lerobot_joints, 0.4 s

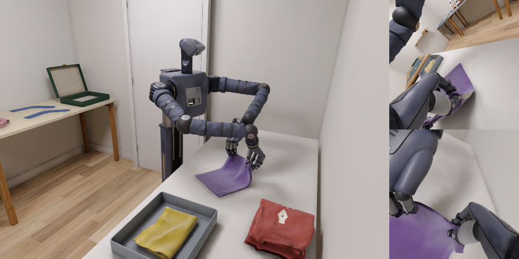R joints 73 14 -78 60 89 -72 -36, 596 -26 92, -12 -22 -97, 17 95 -24, 1, tips 15 37 125, 21 52 126, 2 53 126, -13 47 121, -28 49 109. L joints 88 33 -110 104 105 -31 -46, 457 -4 101, 14 -10 -98, 18 98 -7, 0, tips 16 -47 120, 21 -61 125, 5 -60 126, -13 -54 122, -27 -56 109. Torso joints 712. Base. Camera 1260 -1030 742, -69 63 -36, 67 74 2
{"right_j1.pos": 73.0, "right_j2.pos": 14.1, "right_j3.pos": -78.0, "right_j4.pos": 59.7, "right_j5.pos": 89.1, "right_j6.pos": -71.9, "right_j7.pos": -36.4, "right_grip.pos": 1, "right_thumb_x.pos": 15.4, "right_thumb_y.pos": 36.6, "right_thumb_z.pos": 125.3, "right_index_x.pos": 20.7, "right_index_y.pos": 52.2, "right_index_z.pos": 126.1, "right_middle_x.pos": 2.5, "right_middle_y.pos": 52.8, "right_middle_z.pos": 126.3, "right_ring_x.pos": -12.8, "right_ring_y.pos": 47.4, "right_ring_z.pos": 121.3, "right_little_x.pos": -27.9, "right_little_y.pos": 49.3, "right_little_z.pos": 109.5, "left_j1.pos": 88.2, "left_j2.pos": 32.7, "left_j3.pos": -110.2, "left_j4.pos": 103.9, "left_j5.pos": 105.5, "left_j6.pos": -30.9, "left_j7.pos": -45.5, "left_grip.pos": 0, "left_thumb_x.pos": 16.4, "left_thumb_y.pos": -46.5, "left_thumb_z.pos": 120.2, "left_index_x.pos": 20.7, "left_index_y.pos": -60.6, "left_index_z.pos": 125.5, "left_middle_x.pos": 4.6, "left_middle_y.pos": -60.5, "left_middle_z.pos": 125.8, "left_ring_x.pos": -12.6, "left_ring_y.pos": -53.8, "left_ring_z.pos": 122.0, "left_little_x.pos": -27.3, "left_little_y.pos": -55.5, "left_little_z.pos": 109.4, "t1.pos": 711.7, "forward.pos": 0.0, "left.pos": 0.0, "turn_left.pos": 0.0}

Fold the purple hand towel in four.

{"right_j1.pos": 71.7, "right_j2.pos": 19.0, "right_j3.pos": -74.9, "right_j4.pos": 65.3, "right_j5.pos": 90.7, "right_j6.pos": -69.6, "right_j7.pos": -37.1, "right_grip.pos": 0, "right_thumb_x.pos": 19.6, "right_thumb_y.pos": 72.4, "right_thumb_z.pos": 108.0, "right_index_x.pos": 18.8, "right_index_y.pos": 32.1, "right_index_z.pos": 117.1, "right_middle_x.pos": 4.4, "right_middle_y.pos": 42.3, "right_middle_z.pos": 120.8, "right_ring_x.pos": -12.7, "right_ring_y.pos": 47.9, "right_ring_z.pos": 121.1, "right_little_x.pos": -27.5, "right_little_y.pos": 50.0, "right_little_z.pos": 109.4, "left_j1.pos": 90.9, "left_j2.pos": 30.9, "left_j3.pos": -111.9, "left_j4.pos": 104.8, "left_j5.pos": 102.3, "left_j6.pos": -30.9, "left_j7.pos": -39.8, "left_grip.pos": 0, "left_thumb_x.pos": 18.3, "left_thumb_y.pos": -63.6, "left_thumb_z.pos": 111.6, "left_index_x.pos": 20.0, "left_index_y.pos": -43.7, "left_index_z.pos": 118.6, "left_middle_x.pos": 4.8, "left_middle_y.pos": -50.8, "left_middle_z.pos": 121.5, "left_ring_x.pos": -12.6, "left_ring_y.pos": -54.1, "left_ring_z.pos": 122.0, "left_little_x.pos": -27.3, "left_little_y.pos": -56.0, "left_little_z.pos": 109.4, "t1.pos": 711.6, "forward.pos": 0.0, "left.pos": 0.0, "turn_left.pos": 0.0}
